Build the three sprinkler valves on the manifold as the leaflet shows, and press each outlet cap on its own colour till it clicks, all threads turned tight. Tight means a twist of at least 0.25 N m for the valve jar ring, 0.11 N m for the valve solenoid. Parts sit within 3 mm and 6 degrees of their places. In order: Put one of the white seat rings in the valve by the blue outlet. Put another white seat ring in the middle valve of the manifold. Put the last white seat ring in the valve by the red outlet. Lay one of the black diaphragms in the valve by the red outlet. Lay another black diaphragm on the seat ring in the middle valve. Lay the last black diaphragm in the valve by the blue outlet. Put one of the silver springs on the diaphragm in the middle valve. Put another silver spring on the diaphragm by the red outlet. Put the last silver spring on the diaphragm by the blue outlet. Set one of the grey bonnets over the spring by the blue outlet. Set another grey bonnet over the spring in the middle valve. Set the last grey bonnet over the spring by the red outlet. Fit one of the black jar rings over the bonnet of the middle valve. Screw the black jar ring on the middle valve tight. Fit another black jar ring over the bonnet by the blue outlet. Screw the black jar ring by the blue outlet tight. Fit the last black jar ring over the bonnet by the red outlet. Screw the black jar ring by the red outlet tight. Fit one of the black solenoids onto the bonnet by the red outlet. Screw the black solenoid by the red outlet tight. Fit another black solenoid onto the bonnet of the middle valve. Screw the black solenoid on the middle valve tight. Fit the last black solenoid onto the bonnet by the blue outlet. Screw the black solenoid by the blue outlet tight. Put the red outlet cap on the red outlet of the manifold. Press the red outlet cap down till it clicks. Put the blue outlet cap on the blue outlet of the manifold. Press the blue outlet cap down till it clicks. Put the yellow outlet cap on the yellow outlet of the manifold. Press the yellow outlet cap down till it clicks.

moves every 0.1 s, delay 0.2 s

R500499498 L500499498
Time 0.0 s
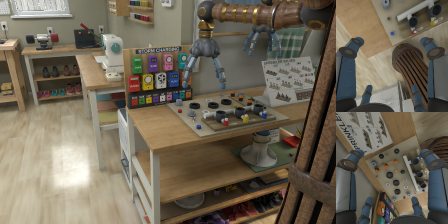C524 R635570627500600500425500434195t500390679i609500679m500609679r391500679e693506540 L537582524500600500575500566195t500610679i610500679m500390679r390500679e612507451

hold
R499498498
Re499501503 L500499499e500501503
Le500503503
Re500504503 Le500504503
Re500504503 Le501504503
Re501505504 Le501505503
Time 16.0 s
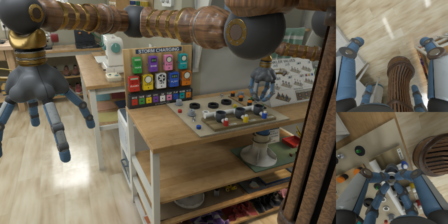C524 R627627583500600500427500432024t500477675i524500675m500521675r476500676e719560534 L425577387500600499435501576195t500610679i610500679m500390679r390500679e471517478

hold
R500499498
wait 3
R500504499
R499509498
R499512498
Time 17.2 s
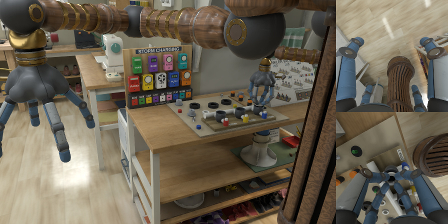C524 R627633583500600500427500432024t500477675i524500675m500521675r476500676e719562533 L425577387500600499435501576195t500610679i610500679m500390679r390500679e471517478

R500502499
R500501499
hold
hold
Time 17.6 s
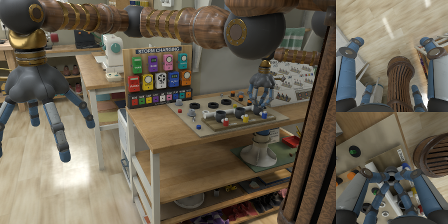C524 R627635583500600500427500432024t500477675i524500675m500521675r476500676e718563533 L425577387500600499435501576195t500610679i610500679m500390679r390500679e471517478

Rt500518489i470500480m500472481r531500480
Rt500506496i485500491m500488492r515500491
Rt500492503i505500501m500507502r496500501
Rt500487504i512500503m500514504r488500503
R500499499t500485504i514500504m500517505r486500504
Rt500486504i513500504m500512504r486501504
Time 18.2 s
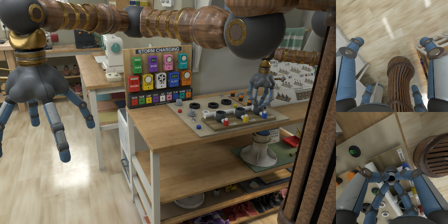C524 R627635583500600500427500432027t500476675i524500675m500522675r476500675e718564533 L425577387500600499435501576195t500610679i610500679m500390679r390500679e471517478

Rt500494502i507500502m500504501r493500502
Rt500501500i501500500r499500500
Ri498500500r502500500
R500498498
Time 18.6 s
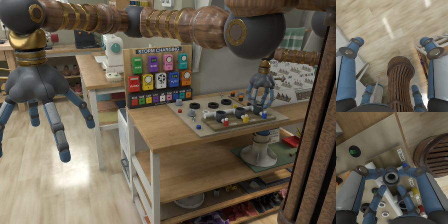C524 R627635583500600500427500432055t500461679i538500679m500536679r462500679e718564533 L425577387500600499435501576195t500610679i610500679m500390679r390500679e471517478

R500495498t500501500
R499491499
R493489502
R483489505500498500500
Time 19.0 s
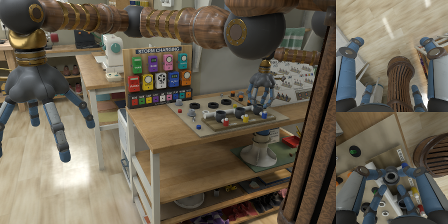C524 R627634583500600500427500432052t500464679i536500679m500536679r464500679e719563533 L425577387500600499435501576195t500610679i610500679m500390679r390500679e471517478

R472491507500496500500
R462495511500496500500
R457500513500495500500
R456503513501495500500
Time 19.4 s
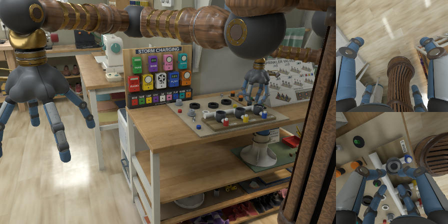C524 R618630586500600500429500429052t500464679i536500679m500536679r464500679e714562540 L425577387500600499435501576195t500610679i610500679m500390679r390500679e471517478

R457505512501495500500
R457507512501495501500
R458509512501495501500e462501525
R458512512501495501500
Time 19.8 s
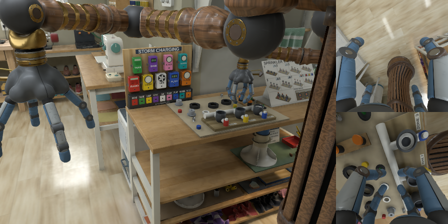C524 R598632592501600500435500424052t500464679i536500679m500536679r464500679e697564554 L425577387500600499435501576195t500610679i610500679m500390679r390500679e471517478

R463515511501495501500
R472516508501495500500
R482514505501495501500
R490511502501496501500
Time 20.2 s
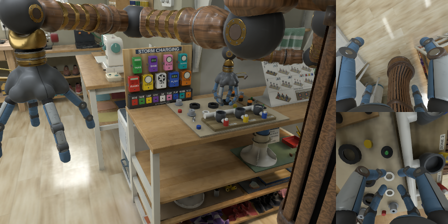C524 R582637597500600500440500420052t500464679i536500679m500536679r464500679e681565564 L425577387500600499435501576195t500610679i610500679m500390679r390500679e471517478

R496508501501497501500
R498504500500498501500
R500502499500499500500
hold
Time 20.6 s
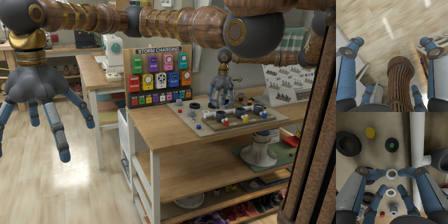C524 R576643599500600500446500416052t500464679i536500679m500536679r464500679e675566566 L425577387500600500435501576195t500610679i610500679m500390679r390500679e471517478

hold
hold
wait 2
R500504499
R500510499
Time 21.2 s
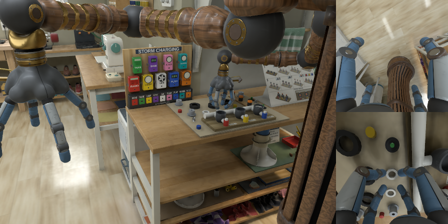C524 R576643599500600500446500416052t500464679i536500679m500536679r464500679e675566566 L425577387500600500435501576195t500610679i610500679m500390679r390500679e471517478

R500514499
R500515499
R501512499
R501508499
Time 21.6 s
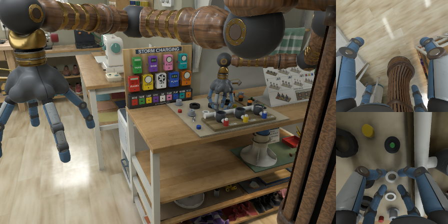C524 R576648599500600500446500416052t500464679i536500679m500536679r464500679e674568565 L425577387500600500435501576195t500610679i610500679m500390679r390500679e471517478

R500506499
R500505499
Rt500503500i497500500m500497500r503500500
Rt500509500i491500500m500492500r509500500
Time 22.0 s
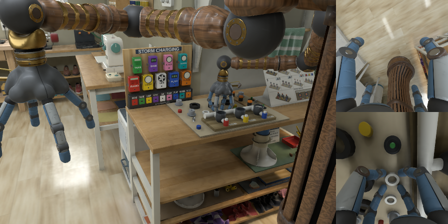C524 R576651599500600500446500416052t500464679i536500679m500536679r464500679e674570564 L425577386500600500435501576195t500610679i610500679m500390679r390500679e471517478

Rt500505498i492500497m500493497r508500497
Rt500516492i473500488m500476488r526500488
R500506499t500525485i458500475m500463477r539500476
Rt500528484i461500476m500462476r538500476
